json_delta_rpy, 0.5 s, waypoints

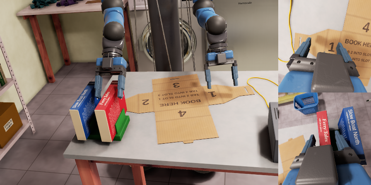R 782 -64 147, 71 -2 -70, -3 -100 0, 68. L 555 305 46, 46 9 -88, 20 -98 0, 88. Base. Camera 1681 292 700, -83 -23 -51, -19 97 -13

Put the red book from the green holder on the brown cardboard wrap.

{"right": {"position": {"x": 9.6, "y": 0.6, "z": -16.5}, "rotation": {"roll": 0.0, "pitch": 0.0, "yaw": 0.5}, "grip": 0.01}, "left": {"position": {"x": 0.1, "y": -0.1, "z": -0.1}}, "base": {"forward": 0.0, "left": 0.1, "turn_left": 0.0}}
